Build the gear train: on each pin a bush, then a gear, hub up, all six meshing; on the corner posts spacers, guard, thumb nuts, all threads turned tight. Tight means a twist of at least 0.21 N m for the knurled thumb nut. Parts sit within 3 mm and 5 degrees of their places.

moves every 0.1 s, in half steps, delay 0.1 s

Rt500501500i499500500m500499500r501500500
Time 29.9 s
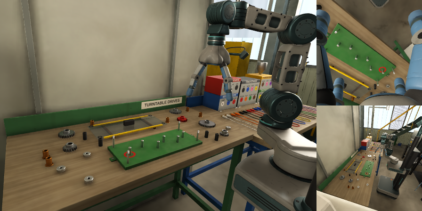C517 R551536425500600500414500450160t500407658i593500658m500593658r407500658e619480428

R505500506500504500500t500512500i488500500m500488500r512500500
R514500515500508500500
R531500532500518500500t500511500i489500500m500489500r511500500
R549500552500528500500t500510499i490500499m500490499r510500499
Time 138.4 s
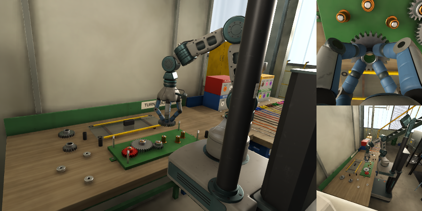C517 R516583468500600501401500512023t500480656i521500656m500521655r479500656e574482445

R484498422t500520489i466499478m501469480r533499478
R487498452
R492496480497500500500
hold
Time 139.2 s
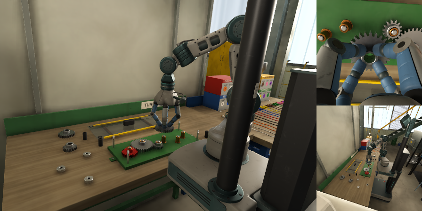C517 R513583453500600500401500510023t500480656i521500656m500521655r479500656e574482441

R500520500i466499478m501469480r533499478
R502532501500498500500i466499478m501469480r533499478
R503540500i466498478m501469480r533498478
R502540501i466498478m501469480r533498478
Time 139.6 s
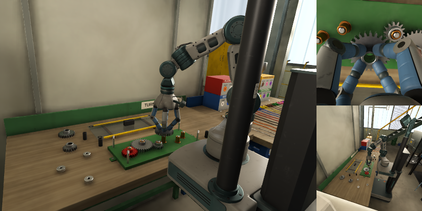C517 R513589453500600500400500509023t500480656i521500656m500521655r479500656e572482441

R500536500i466498478m501469480r533498478
R500532500499500502500i466498478m501469480r533498478
R501532498i466498478m501469480r533498478
R501524498i466498478m501469480r533498478
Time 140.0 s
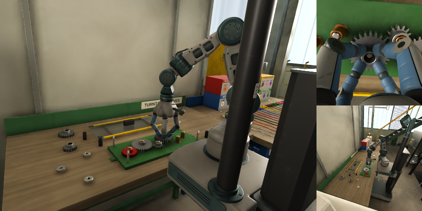C517 R513597453500600500400500509023t500480656i521500656m500521655r479500656e567484443

Ri466498478m501469480r533498478
R500498500i466498478m501469480r533498478
Ri466498478m502469480r533498478
Ri466498478m502469480r533498478
R500502500t500515492i473498485m501476486r526498485
R500502500500498500500t500505498i490499496m500491496r509499496
R500500500t500499500i501500500m500501500r499500500
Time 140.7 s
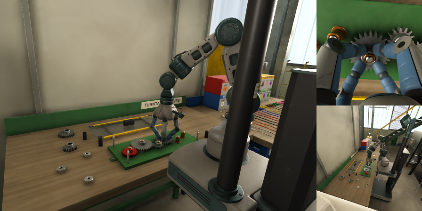C517 R513599453500600500400500509023t500480656i522500656m500522655r479500656e565484443

Rt500497500i503500500m500503500r497500500
R500498500t500495500i505500500m500505500r495500500
R500486500500502500500t500491500i508500500m500509500r491500500
R499470502t500492501m500509501
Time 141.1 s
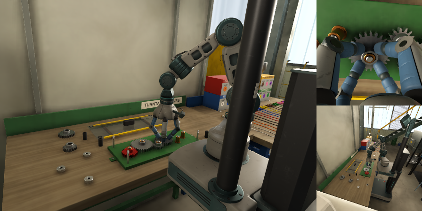C517 R513599453500600500400500509031t500475656i525500657m500525656r475500657e565484443

R491446499t500495501m500504502
R476430496r498500501
R443438487i501500501
R412460482501502498500t500498500i502500500m500502500r498500500
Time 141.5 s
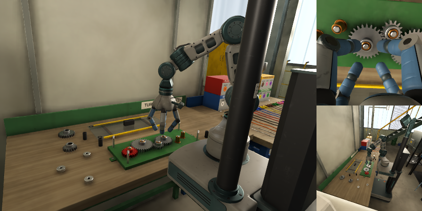C517 R510587453499600500400499510044t500469657i531500657m500531658r469500657e570483442

R395482480500504497500r498500500
R391494477i502500500e411524506
R393498478500502500500
R394500477
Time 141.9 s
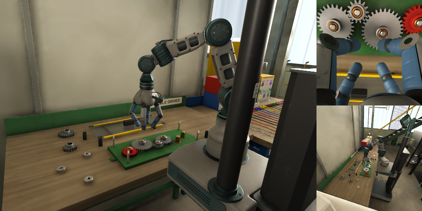C517 R489583448501600500401501511047t500467657i533500657m500533657r467500657e555485444

R391502477500502503500
R391502477
R391500477500502503500
R391500477
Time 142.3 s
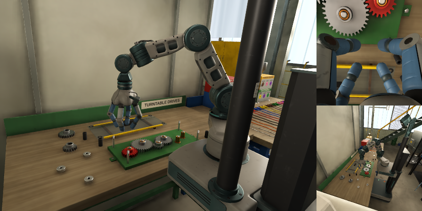C517 R467583443501600500401501513048t500467657i533500657m500533657r467500657e536491444

R391500477500502500500
R393500478
R393500478500502503500e409548487
R391502477500502503500
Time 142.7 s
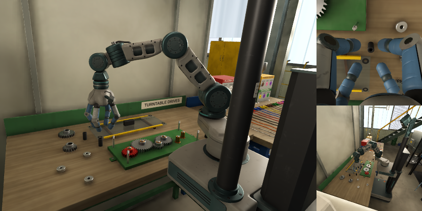C517 R444583439501600500401501514048t500467657i533500657m500533657r467500657e515499443

R393506478500504503500
R394514477
R406530480
R423542485502502501500
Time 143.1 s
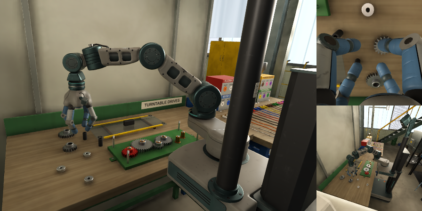C517 R422585434501600500401501516048t500467657i533500657m500533657r467500657e495509439

R453542491
R479534495
R496518502
hold
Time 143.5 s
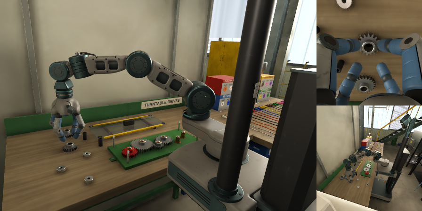C517 R413593432501600500401501517048t500467657i533500657m500534657r467500657e484517435

R500502500499500502500
hold
hold
hold
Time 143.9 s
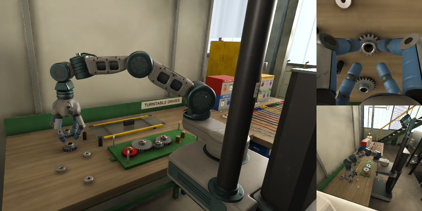C517 R413593432500600500401500517048t500467657i533500657m500534657r467500657e484517436

R500510500t500505500i496500500m500495500r505500500
R502522501
R502536501i496500500
R500542503t500501500i499500500m500499500r501500500
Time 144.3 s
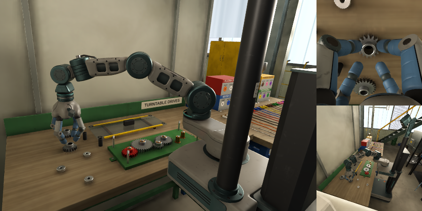C517 R413597432500600500401500517040t500471657i530500657m500530657r471500657e484518436

R502538501t500506498i491500497m500491497r509500497
R502528501t500502500i497500500m500498500r502500500
R500514500t500506498i491500497m500490497r510500497
Rt500498501i503500501m500502501r498500501
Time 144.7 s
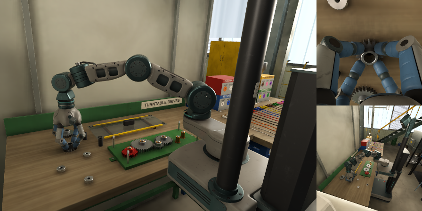C517 R413603433500600500401500517031t500475656i525500656m500525656r476500656e483521436

Ri502500501r497500501
Rt500501502i504500502m500504502r496500502
Ri503500501
Rt500503501m500502501
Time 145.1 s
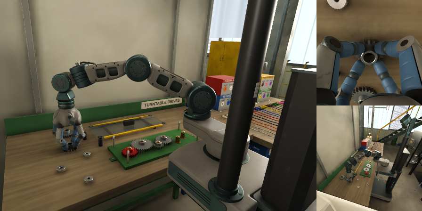C517 R413603433500600500401500517031t500476657i527500657m500526657r475500657e483521436

Rt500505500
Rt500505500
Rt500504498i493500498m500493498r507500498
Rt500512493i479500491m500479490r521500490
Rt500519488i468500482m500467481r532500481
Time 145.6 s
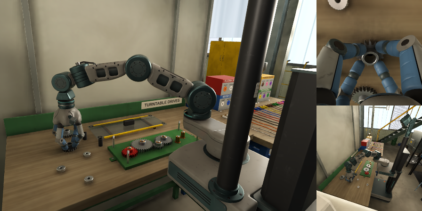C517 R414603433500600500401500517028t500480658i528500657m500526657r475500657e483521436

Rt500522487i470500482m500466479r531500480
Ri472500483m500467480
Rr530500481
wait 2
R500488500
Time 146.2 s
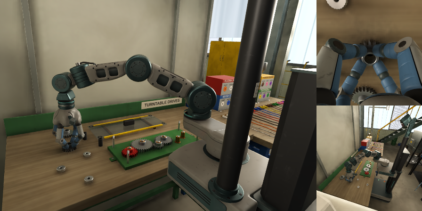C517 R413603433499600500401500517023t500481656i521500655m500523656r479500656e483521436

R500470500e504494501
R503438500e512480501
R513414502e518466503
R541414507500498500500
